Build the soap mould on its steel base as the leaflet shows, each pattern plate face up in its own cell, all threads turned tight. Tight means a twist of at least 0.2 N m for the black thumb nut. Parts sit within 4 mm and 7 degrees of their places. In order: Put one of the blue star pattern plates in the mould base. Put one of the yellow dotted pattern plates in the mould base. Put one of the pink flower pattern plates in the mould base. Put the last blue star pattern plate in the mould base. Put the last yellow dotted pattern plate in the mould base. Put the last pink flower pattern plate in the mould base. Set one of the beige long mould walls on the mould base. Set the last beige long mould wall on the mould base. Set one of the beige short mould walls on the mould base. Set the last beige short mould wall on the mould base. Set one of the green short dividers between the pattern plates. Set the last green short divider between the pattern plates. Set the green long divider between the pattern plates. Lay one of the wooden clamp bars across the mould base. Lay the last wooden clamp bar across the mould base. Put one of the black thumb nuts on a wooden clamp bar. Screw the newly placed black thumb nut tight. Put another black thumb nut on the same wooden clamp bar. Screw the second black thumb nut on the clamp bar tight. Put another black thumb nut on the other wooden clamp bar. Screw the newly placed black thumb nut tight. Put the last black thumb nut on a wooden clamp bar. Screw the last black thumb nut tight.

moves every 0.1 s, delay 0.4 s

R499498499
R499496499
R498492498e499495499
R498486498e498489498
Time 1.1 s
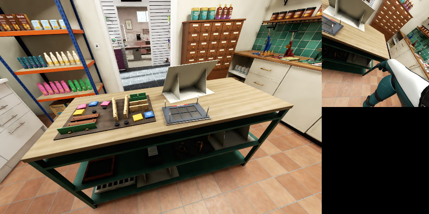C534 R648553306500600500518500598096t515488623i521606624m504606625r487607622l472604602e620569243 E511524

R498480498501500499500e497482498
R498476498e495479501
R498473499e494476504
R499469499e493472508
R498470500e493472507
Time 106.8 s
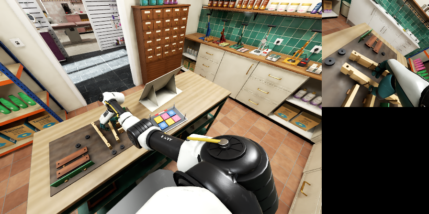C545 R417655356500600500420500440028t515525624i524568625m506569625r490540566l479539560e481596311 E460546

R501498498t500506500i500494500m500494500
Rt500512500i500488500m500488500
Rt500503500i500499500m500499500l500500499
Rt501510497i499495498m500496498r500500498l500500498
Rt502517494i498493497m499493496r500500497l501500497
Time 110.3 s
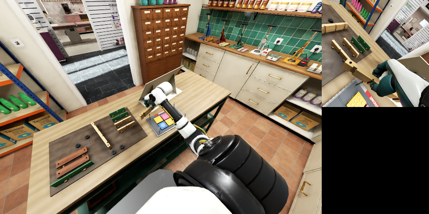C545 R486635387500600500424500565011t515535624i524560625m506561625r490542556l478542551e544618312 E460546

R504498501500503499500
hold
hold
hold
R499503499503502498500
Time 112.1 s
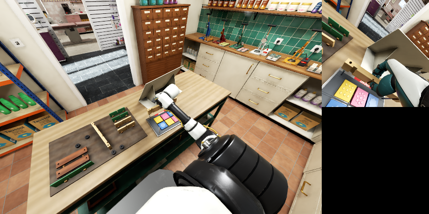C545 R500638393503600504448498585011t515535624i524560625m506561625r490542556l478542551e557616310 E460546

R499503498
R499503498t503519493r500501500
R499503499
R500501499
hold
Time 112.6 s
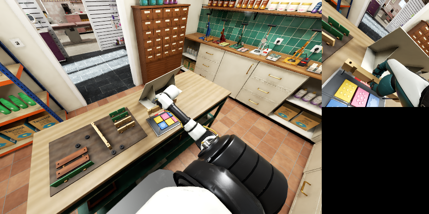C545 R500639394503600505448497585011t515535624i524560625m506561625r490542556l478542551e556616309 E460546

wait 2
R499499499
R499501499
R499503499
R500504499
R500505499
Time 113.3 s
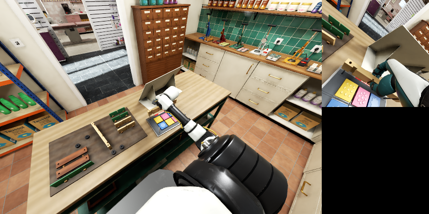C545 R500641393503600504448498585011t515535624i524560625m506561625r490543556l478542551e556617308 E460546

R500505499
R499504499
R499504499
R499504499
R500505499
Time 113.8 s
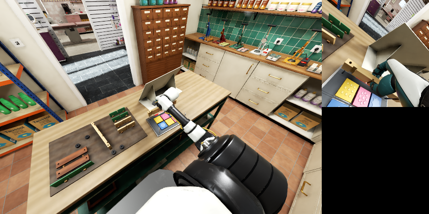C545 R500643393503600505448498585011t515535624i524560625m506561625r490543556l478542551e556617308 E460546

R500504499
R500504498
R500504498
R500505499
R500505499
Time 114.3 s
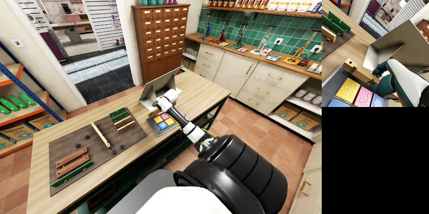C545 R500647394503600505448498585011t515535624i524560625m506561625r490543556l478542551e555618306 E460546

R499505499
R499504499
R500504499
R500504499
R500504499
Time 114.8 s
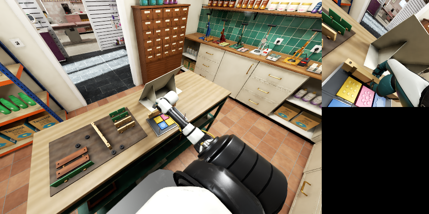C545 R500650393503600504448498585011t515535624i524560625m506561625r490543556l478542551e555619305 E460546

R500505499
R500504499
R500505499
R499504499
R500505499
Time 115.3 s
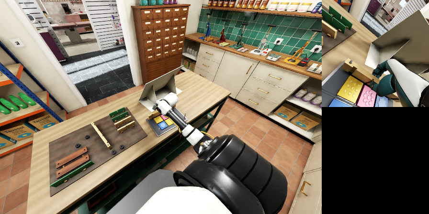C545 R500653394503600504448498585011t515535624i524560625m507561625r490543556l478542551e554620304 E460546

R500504499
R500503499
hold
hold
Rt502515495i499493498m499492496
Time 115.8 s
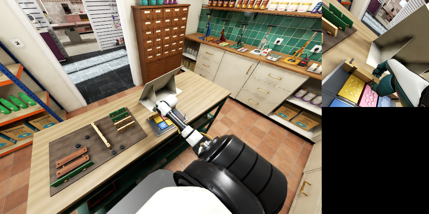C545 R500656394503600504448498585011t515535624i524560625m507561625r490543556l478542551e553621303 E460546

Rt501505499i500497500m500497499
Rt500499500i500501500m500501500
Rt500497500i500503500m500503500
Rt500495500i500505500m500505500
Rt500492500i500507500m500507500r500498503l500499504
Rt500494500i500504500m500504500r500497504l500499503
Rr500498506l500498505
R499496499l500500503
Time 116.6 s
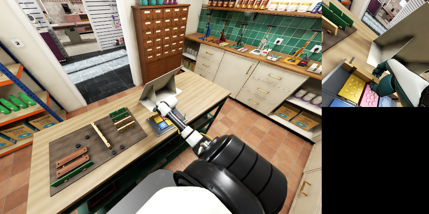C545 R500657394503600505448498585015t515533624i524562625m506563625r490543556l478542551e553621303 E460546

R499484499l500500503
R498470499500501500500i500501500r500500502
R490459498500508500500r500500502l500500502
R481459497499516500500r500500502
R469472496499526500500r500500502l501500501
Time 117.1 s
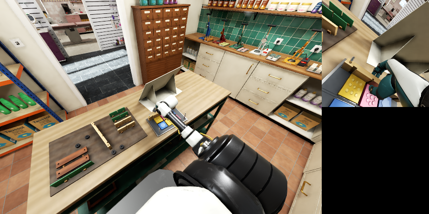C545 R500657394503600504448498585027t515526624i524568625m506568625r490540562l478540556e553621303 E460546

R462488495499532500500l501499501
R457498493499536501500
R456499493499537501500
R457499493499537501500
R457499493500537501500
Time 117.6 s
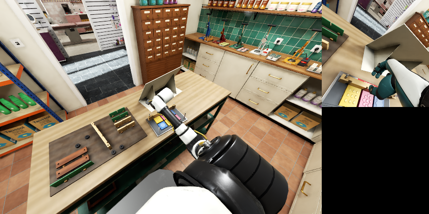C545 R494641393503600504466498594028t515526624i524569625m506568625r490540565l478540558e541622306 E460546

R458499493500536500500
R458498493500536500500
R460497493500534501500
R464498493501531501500
R474498495501524501500
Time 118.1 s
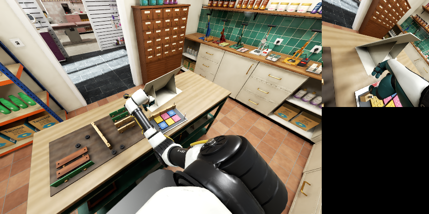C545 R474641390502600500526500596028t515526624i524569625m506568625r490540566l479539559e505620301 E460546

R483498496501517500500
R491498497500509500500
hold
hold
hold
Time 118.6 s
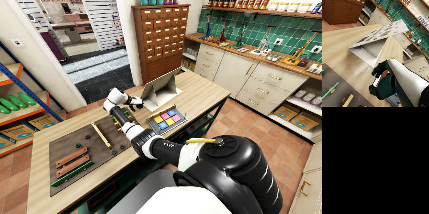C545 R456641388501600500572499569028t515526624i524569625m506568625r490540566l479539559e484604305 E460546

B500501500
B500507503
B500519507
B499533513
B499545517
B498554521
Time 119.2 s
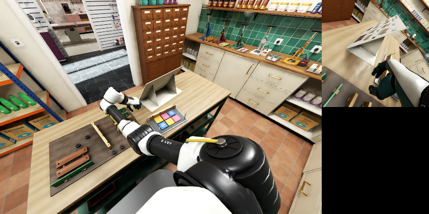C545 R454641387501600500578500563028t515526624i524569625m506568625r490540566l479539559e482601307 E460546

B498559522
B498561523
B498556522
B498549520
R504499502500500501500 B499540516
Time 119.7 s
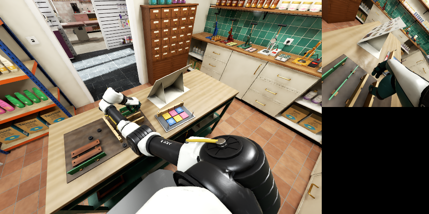C545 R453641386501600500578500563028t515526624i524569625m506568625r490540566l479539559e480601305 E460546

B500528511
B500514505
hold
hold
hold
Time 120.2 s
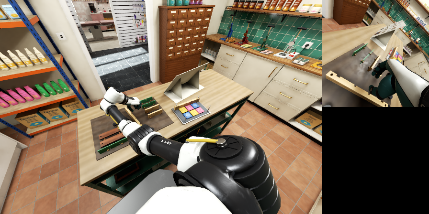C545 R455641388501600500578499563028t515526624i524569625m506568625r490540566l479539559e483601308 E460546

R499498497
hold
hold
hold
hold
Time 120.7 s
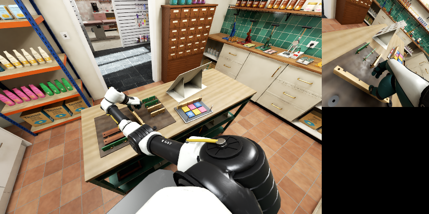C545 R454641388500600500578500563028t515526624i524569625m506568625r490540566l479539559e481601306 E460546

hold
hold
R499510498
R499521497
R499527497
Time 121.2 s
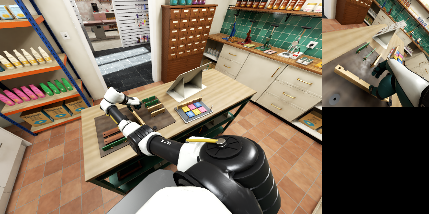C545 R454641388500600500578500563028t515526624i524569625m506568625r490540566l479539559e482601307 E460546

R499521499
R500512499
hold
hold
hold
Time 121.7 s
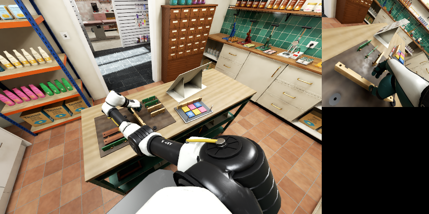C545 R454650387500600500578500563028t515526624i524569625m506568625r490540566l479539559e482602306 E460546

hold
R499506498500501500500
R499514498
R499517498
R500514499
